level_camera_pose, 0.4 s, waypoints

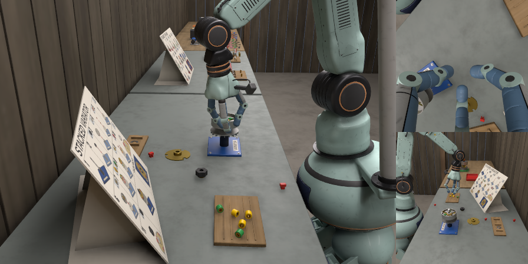R 83 354 948, 19 97 11, -92 22 -34, 28, tips 0 -22 146, 19 11 147, -19 11 147. Base. Camera 512, 0 37 93, 100 0 0
R521588487519597511408522466028t500500500i500500500m500500500 B500500500

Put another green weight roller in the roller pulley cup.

R516598448503600502404504473027
